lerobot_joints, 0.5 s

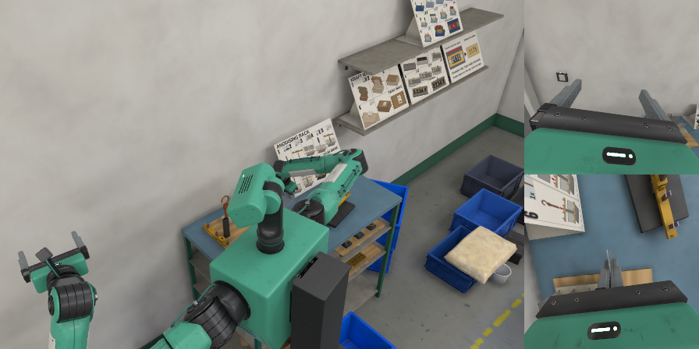R joints 82 87 -107 95 66 -74 -63, 431 -696 127, -7 -37 -93, -98 18 0, 1. L joints 46 69 34 125 -89 86 19, 385 439 744, 94 -34 -7, -34 -94 -1, 110. Torso joints 727. Base. Camera -490 754 1519, 48 -64 -59, -81 -59 -1
{"right_j1.pos": 81.9, "right_j2.pos": 87.2, "right_j3.pos": -106.7, "right_j4.pos": 95.0, "right_j5.pos": 65.6, "right_j6.pos": -73.7, "right_j7.pos": -63.4, "right_grip.pos": 1, "left_j1.pos": 46.2, "left_j2.pos": 69.0, "left_j3.pos": 34.5, "left_j4.pos": 124.8, "left_j5.pos": -88.8, "left_j6.pos": 86.2, "left_j7.pos": 19.2, "left_grip.pos": 100, "t1.pos": 727.5, "forward.pos": 0.0, "left.pos": 0.0, "turn_left.pos": 0.0}

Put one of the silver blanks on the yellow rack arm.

{"right_j1.pos": 80.5, "right_j2.pos": 97.6, "right_j3.pos": -104.3, "right_j4.pos": 88.5, "right_j5.pos": 67.4, "right_j6.pos": -66.4, "right_j7.pos": -83.5, "right_grip.pos": 1, "left_j1.pos": 46.7, "left_j2.pos": 69.9, "left_j3.pos": 33.6, "left_j4.pos": 124.2, "left_j5.pos": -88.5, "left_j6.pos": 85.5, "left_j7.pos": 19.3, "left_grip.pos": 100, "t1.pos": 723.1, "forward.pos": 0.0, "left.pos": 0.1, "turn_left.pos": 0.0}
